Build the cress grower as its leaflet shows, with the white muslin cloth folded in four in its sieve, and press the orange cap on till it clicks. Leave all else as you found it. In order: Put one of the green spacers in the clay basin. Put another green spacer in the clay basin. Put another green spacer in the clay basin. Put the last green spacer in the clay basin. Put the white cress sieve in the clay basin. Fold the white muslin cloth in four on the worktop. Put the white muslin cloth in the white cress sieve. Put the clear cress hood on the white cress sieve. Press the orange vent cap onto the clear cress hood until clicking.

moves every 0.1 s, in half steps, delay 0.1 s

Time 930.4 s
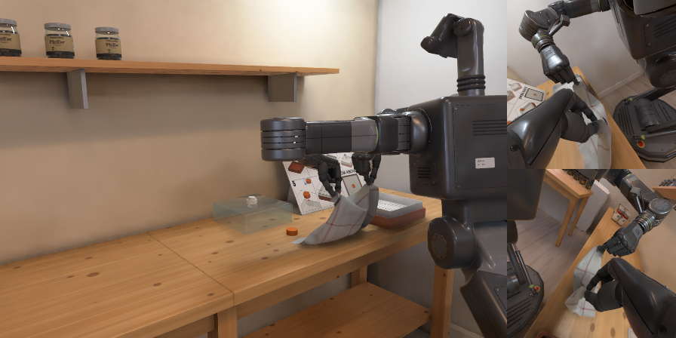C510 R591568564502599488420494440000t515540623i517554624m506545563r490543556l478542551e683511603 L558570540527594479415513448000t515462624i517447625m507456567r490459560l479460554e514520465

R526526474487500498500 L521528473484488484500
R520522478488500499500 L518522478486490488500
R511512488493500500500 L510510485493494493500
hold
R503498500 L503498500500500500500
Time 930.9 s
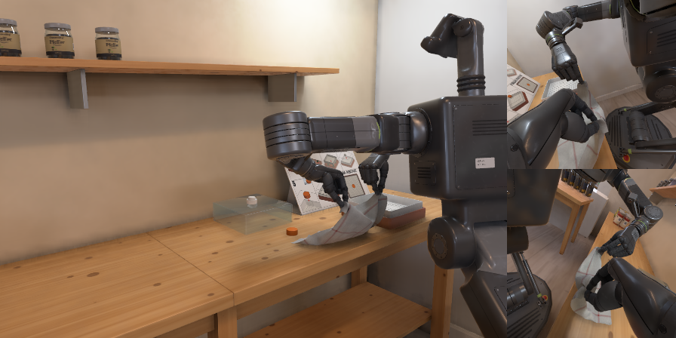C510 R596574559503598479420490441000t515540623i517554624m506545563r490543556l478542551e687518604 L562575534539588472422515440000t515462624i517447625m507456567r490459560l479460554e515518462

hold
hold
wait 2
R502498501 L502500501
hold
hold
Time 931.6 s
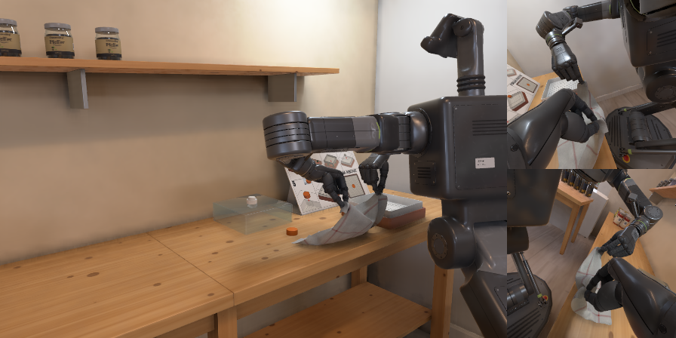C510 R596574559503598479420490441000t515540623i517554624m506545563r490543556l478542551e687518605 L562575534539588472422515440000t515462624i517447625m507456567r490459560l479460554e515518462

L500498500
hold
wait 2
R505510496500496500500 L507508490506496495500
R506522492500494500500 L514520480514492490500
R508530486499492502500 L517530473518490488500e535510454
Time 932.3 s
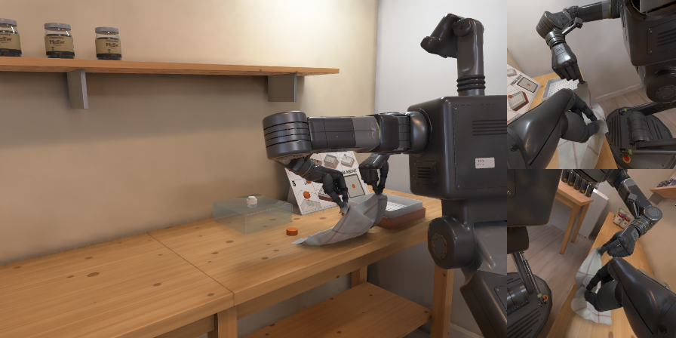C510 R596574559503598479420490440000t515540623i517554624m506545563r490543556l478542551e687519605 L562576534540588473422517439000t515462624i517447625m507456567r490459560l479460554e516518461

R508530486500490503500 L515532471519490487500
R506532487500490503500e491520499 L514532473520488485500
R501530491500492503500 L509530480519490487500
R490526500508494503500 L497524493514494500500
R480518511517496504500 L485516507507498515500
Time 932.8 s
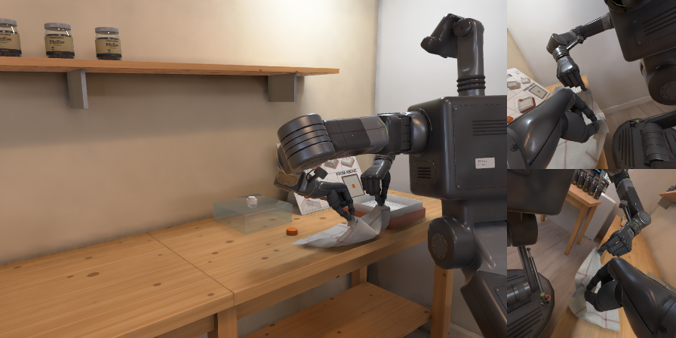C510 R597583556503598479425489435000t515540623i517554624m506545563r490543556l478542551e685525604 L566584528552585492432537437000t515462624i517447625m507456567r490459560l479460554e525521450

R471512521522500503500 L476510520500500524500
R466510525522502503500 L471508528498500528500
R463512528519500504500 L468510531499500529500
R462516530515500503500 L468512531502500528500
R463520532510500502500e471538492 L467516533502500528500
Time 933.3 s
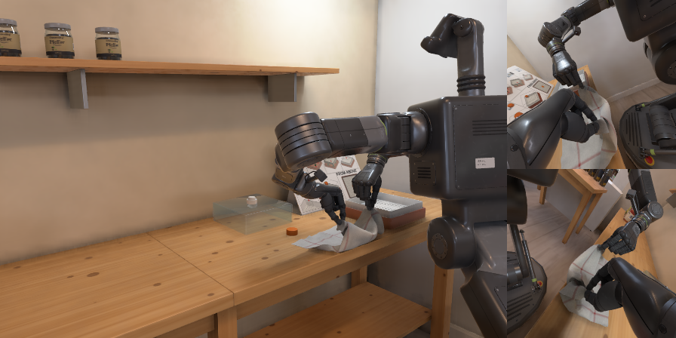C510 R589587561501600496426498432000t515540623i517554624m506545563r490543556l478542551e677521603 L559588533536593495426525437000t515462624i517447625m507456567r490459560l479460554e522520453

R460524536e475570490 L466520535504500529500
R458528539e475582487 L466522535505500528500
R460528540e471574482 L466522535505500528500t500496499i500504499
R462528537t501506498e469564478 L470524533503500527500i500503499
R465530532 L474526530504500525500i500504499
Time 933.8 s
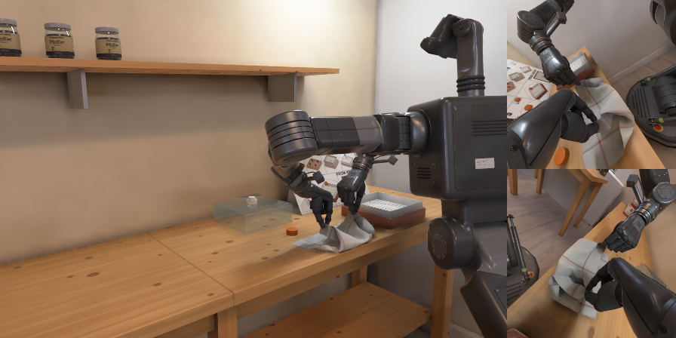C510 R579594571500600500426500432000t515540623i517554624m506545563r490543556l478542551e671537600 L549594542512599498422508438000t515462624i517447625m507456567r490459560l479460554e517519460

R474534523 L478530524503500517500
R483536517 L483534517
R488538514 L489538512
R490538510 L491538509
R497524505 L497524505
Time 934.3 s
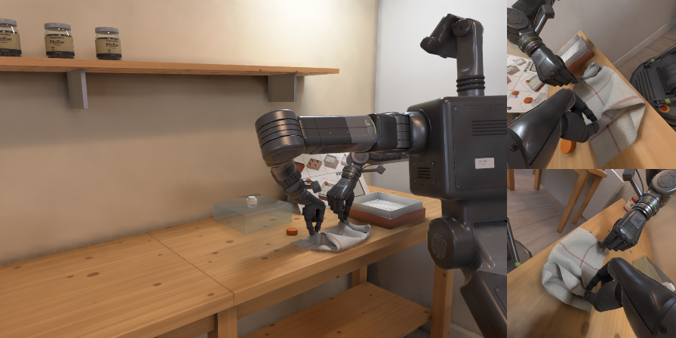C510 R572603577500600500426500432000t515540623i517554624m506545563r490543556l478542551e665545596 L543603548500600499421500438000t515462624i517448625m507456567r490459560l479460554e512519468

hold
R503498500
L501498498
hold
hold
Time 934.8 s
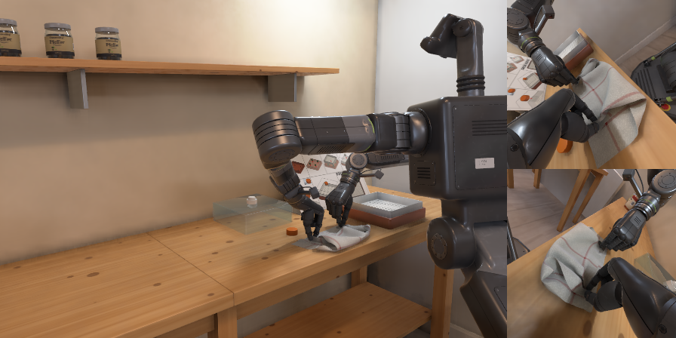C510 R572606578500600500426500432000t515540623i517554624m506545563r490543556l478542551e664547595 L542606548500600500421500438000t515462624i517448625m507456567r490459560l479460554e511519470

hold
R502488494 L506484495495500507500
R505480489 L510472490491500513500
R506474487 L511466488489500516500
R505472486 L509466487487500515500
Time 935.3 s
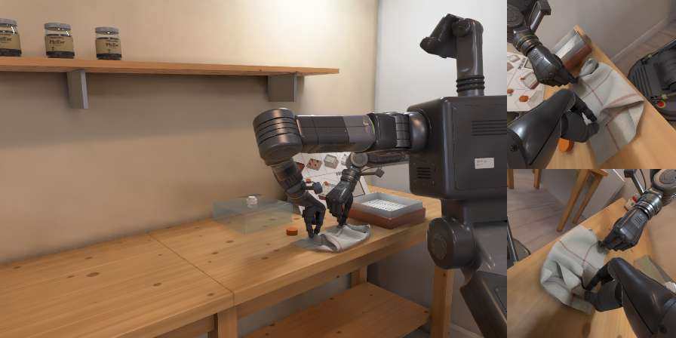C510 R572604576500600500426500432000t515540623i517554624m506545563r490543556l478542551e664546595 L543603547495600496422493438000t515462624i517448625m507456567r490459560l479460554e511518470

R503472482 L508466486487500515500e504500491
R500474478 L505468482486500517500e503498492
R497474476 L503468478487500518500e506496492
R495474472 L501468474487500515500
R497476473 L501470474487500515500t501495499
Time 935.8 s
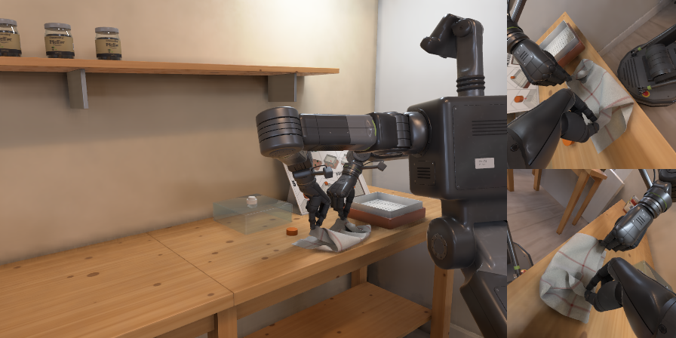C510 R571598571500600500426500432000t515540623i517554624m506545563r490543556l478542551e664543597 L543595542480597485424475440000t515462624i517448625m507456567r490459560l479460554e512517468

R497478476 L500474478488500514500
R498486486 L502484487
hold
hold
R503498500
hold
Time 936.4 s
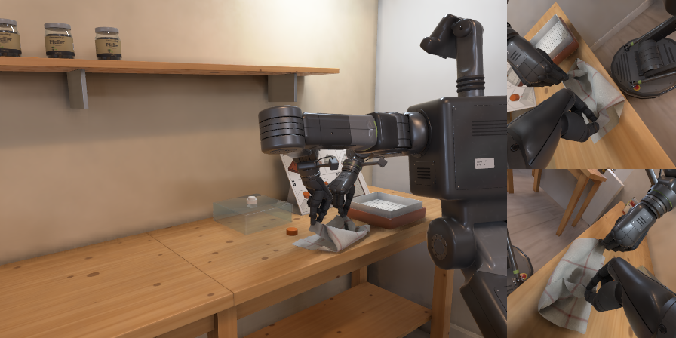C510 R570594568500600500426500432000t515540623i517554624m506545563r490543556l478542551e663541597 L543591538473594479426466442000t515462624i516447625m507456567r490459560l479460554e513516466

hold
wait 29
R511492495498500499500 L508492496503498492500
R520488492497500498500 L514488490504496483500
R527482490495500497500 L519486487507496476500
R528480488495502497500 L522486486507494473500
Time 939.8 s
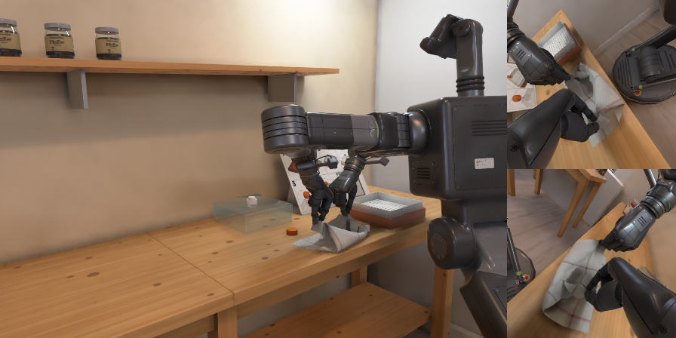C510 R573593566501600499426500432000t515540623i517554624m506545563r490543556l478542551e664541597 L545590537481596480425473440000t515462624i516447625m507456567r490459560l479460554e515515464

R529480486495502497500 L519486487508494471500
R529480486495500497500 L519488487508494471500e526510462
R529480486495500497500 L521486488508494471500
R528480488495500497500 L522486486508494471500
R530482489493500495500 L519488487506494470500
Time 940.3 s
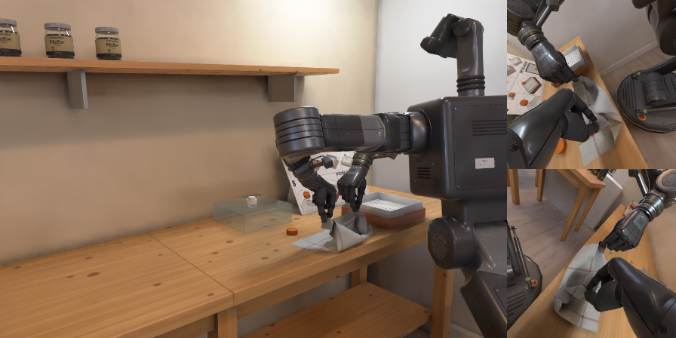C510 R580588563504600495426499433000t515540623i517554624m506545563r490543556l478542551e670539599 L551587534507599487424496435000t515462624i516447625m507456567r490459560l479460554e521516454

R528480488493502495500 L521488488506494470500
R528480488495502497500 L522488486508494471500
R529482486496500495500 L522488486507494473500
R532484486496500495500 L523488484507494473500
R533486481493500495500 L525492481508494471500
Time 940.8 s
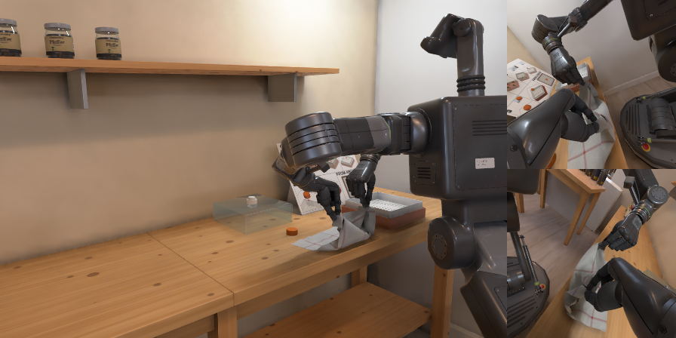C510 R587584559508599490425499434000t515540623i517554624m506545563r490543556l478542551e675537601 L557584530532595494430519432000t515462624i516447625m507456567r490459560l479460554e527519447

R538494473487502498500 L531502470510494472500
R547508464480502498500 L538512460510494475500
R553522456475500497500 L546522452512496479500
R550530452472500498500 L547530450511498484500e541500473
R544540458472500498500 L543538457507500490500e513476492
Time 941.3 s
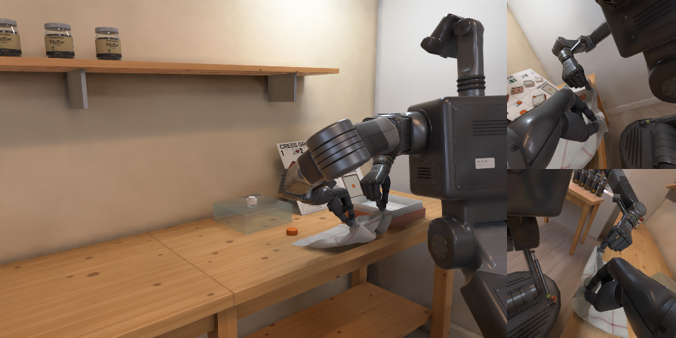C510 R598585550510596476425491435000t515540623i517554624m506545563r490543556l478542551e683543602 L567586521552585504440540431000t515462624i516447625m507456567r490459560l479460554e538523438

R539546466475502497500 L535544464e487464508
R531548473480502498500 L529544469e481472513
R525540478484500499500 L524538476500500500500i501505498e488488506
R515526486488500499500 L515522486
hold
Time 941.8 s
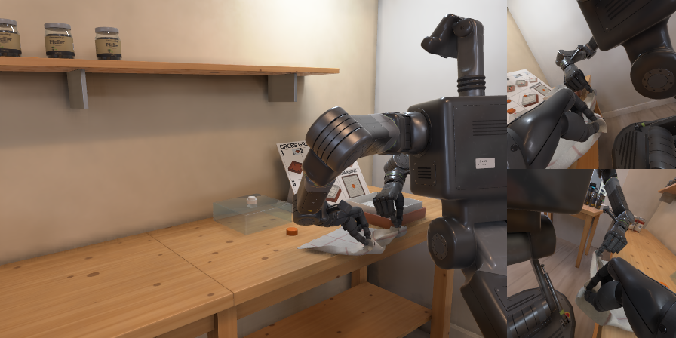C510 R606596541511590458424480438000t515540623i517554624m506545563r490543556l478542551e692556598 L574597512555583506441544432000t515462624i517447625m507456567r490459560l479460554e538518439

L502500501
Li501505499
L502498501
hold
hold
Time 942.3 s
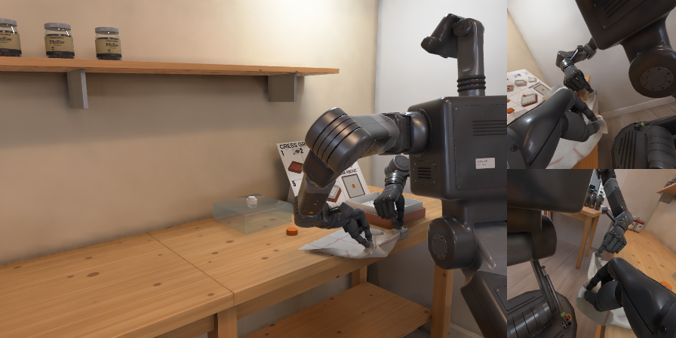C510 R606597541511590457424479439000t515540623i517554624m506545563r490543556l478542551e693558597 L575597512555583506441544432000t515462625i517448626m507456567r490459560l479460554e537518439

R502500504 Lt500494498
hold
hold
hold
hold
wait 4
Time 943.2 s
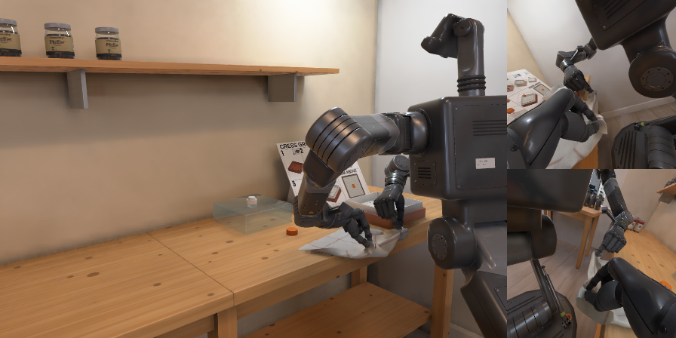C510 R606597541511590457424479439000t515540623i517554624m506545563r490543556l478542551e693558597 L575597512555583506441544432000t515462624i517448626m507456567r490459560l479460554e538518439

hold
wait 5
R500498503 L499498504 B499500501
R501498506 L499498509 B498499503
R502498511500502500500 L500498514500502500500 B497499506
R504498515500504500500 L499498519500504500500 B496499509
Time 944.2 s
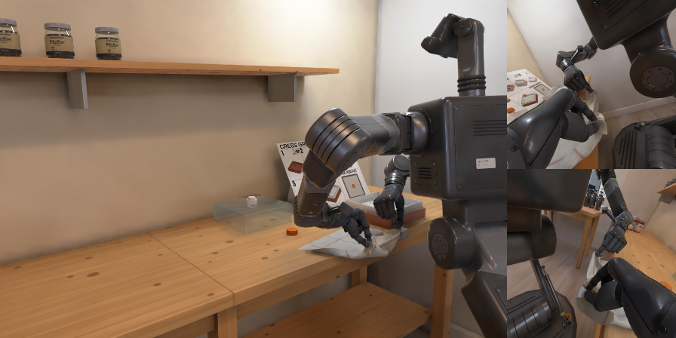C510 R606597541511590457424479438000t515540623i517554624m506545563r490543556l478542551e693558597 L574597512555583506441544432000t515462624i517448626m507456567r490459560l479460554e537518438

R502498518500506500500 L498500523500506500500 B494498511
R502500521500506500500 L496500526500506500500 B493498512
R505500524500506500500e512490504 L496498532500506500500 B492497514
R504500528500506500500 L495498536500506500500 B491497517
R502498530502508501500 L496498538500506500500 B490497519
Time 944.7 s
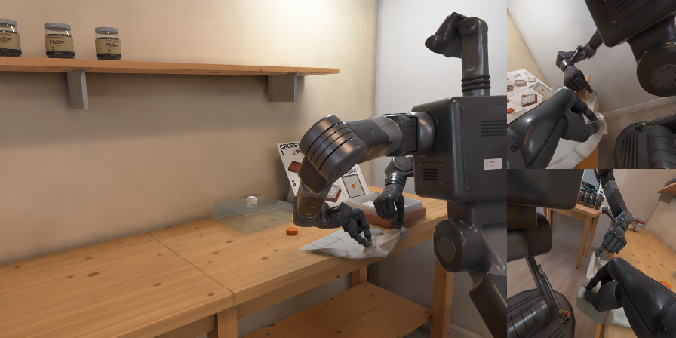C510 R606597541511590457424480439000t515540623i517554624m506545563r490543556l478542551e693557597 L574597513555583506441544432000t515462624i517448626m507456567r490459560l479460554e534522436

R502498532500508500500 L495498542500508500500 B489497520
R503498534500508500500 L493498543500508500500 B488496521
R504498535500510500500 L494498547502510501500 B488496522
R505498536500510500500 L495498549500510503500 B488496523
R503500538500510500500 L494498548500508500500 B487496523
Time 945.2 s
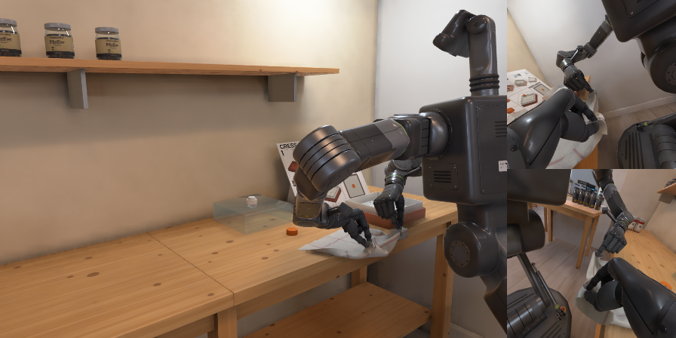C510 R606596541511590457424480439000t515540623i517554624m506545563r490543556l478542551e693556595 L574597512555583506441544432000t515462624i517448626m507456567r490459560l479460554e531526433

R503500538500510500500 L492498550500508500500 B487496524
R504498540500510500500 L493498551500510500500 B487495524
R504498538500510500500 L494498551500510500500 B487495524
R505500540500510500500 L495498549500510500500 B487496524
R504500537500510500500e518492505 L494498549501510501500 B487496523
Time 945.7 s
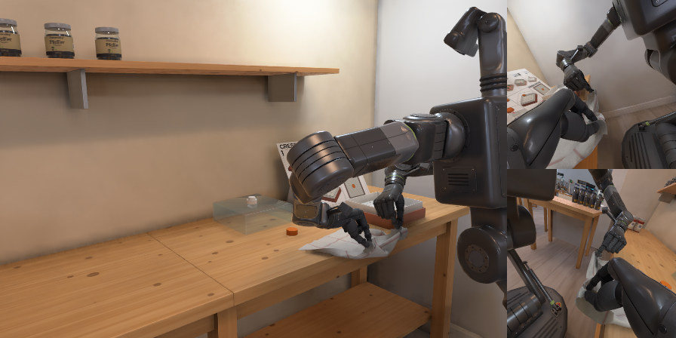C510 R606597541511590457424480439000t515540623i517554624m506545563r490543556l478542551e694556594 L574597512555583506441544432000t515462624i517448626m507456567r490459560l479460554e528528431

R504498534500508500500 L493498546501508501500 B488496522
R503498534501508502500 L494498545500508500500 B488496521
R504498533501508502500 L496498542500508500500 B489497520
R504498530500508500500 L496498539500508500500 B490497519
R504498528500508500500 L496498534500506500500 B491497518
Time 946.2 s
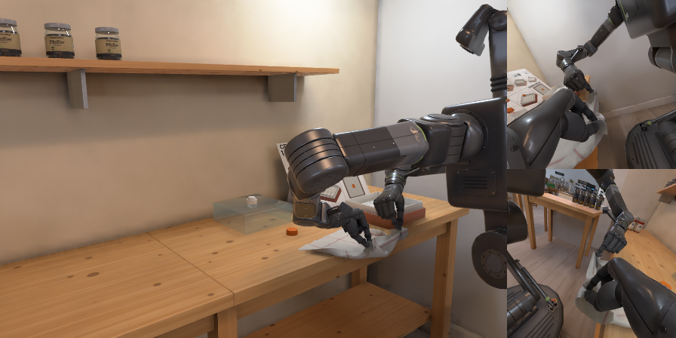C510 R606597541510590457424480438000t515540623i517554624m506545563r490543556l478542551e694555593 L574597512555583506441544432000t515462624i517448626m507456567r490459560l479460554e526527432

R503498523500506500500 L496498531500506500500 B492497515
R503498520500506500500 L498498527501506502500 B493497513
R503498518 L498498524501504502500 B494498511
R502498513500504500500 L498498518500504500500 B495499509
R501498509 L499498513 B496499507
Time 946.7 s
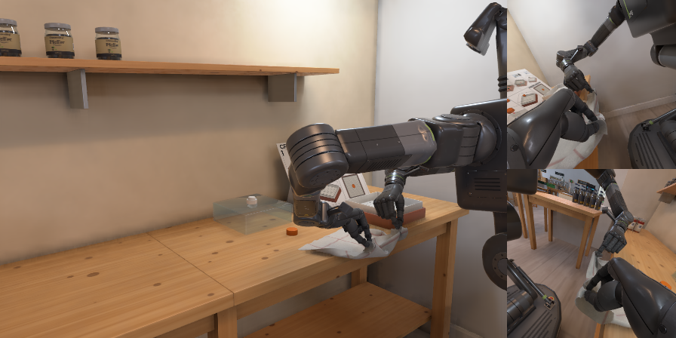C510 R606597541511590457424480438000t515540623i517554624m506545563r490543556l478542551e694554592 L574597513555584506441543432000t515462624i517448626m507456567r490459560l479460554e526525433

R502498506500502500500 L500498507 B497499504
hold
hold
hold
hold
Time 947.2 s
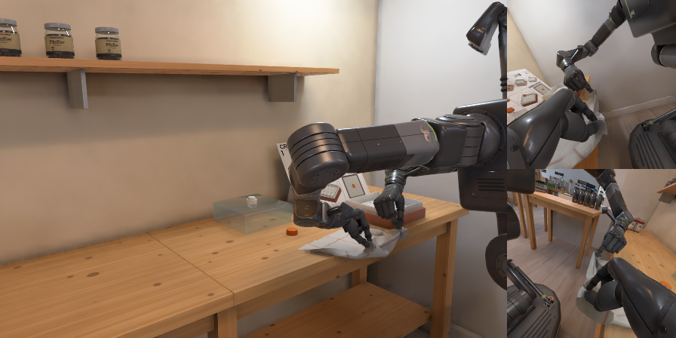C510 R606597541511590457424480439000t515540623i517554624m506545563r490543556l478542551e694554592 L574598512555583506441544432000t515462624i517448626m507456567r490459560l479460554e527524433

R498486504507502503500 L497484507501502509500
R493472507515502504500 L493470515501502519500
R487458513522502507500 L489458522502504528500
R484452516525504507500 L485454525501504533500
R482450517527506508500 L484450526502506535500e504498492
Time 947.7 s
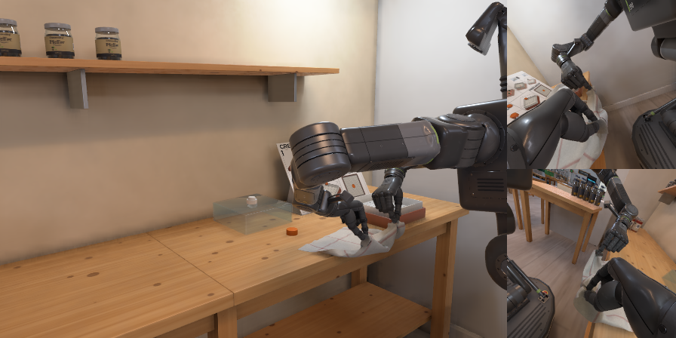C510 R604591543507594467423484438000t515540623i517554624m506545563r490543556l478542551e693550593 L572592516543590506434536434000t515462624i517448626m507456567r490459560l479460554e528524431

R482450517527504508500 L484448526503506537500e502498499
R484450516527504508500 L484448526503506537500e499494506
R485448517527504508500 L485448527502504535500e496486512
R484448519527504508500 L483450529502504535500e494484523
R482448520527504508500 L483448529503504537500e491482526
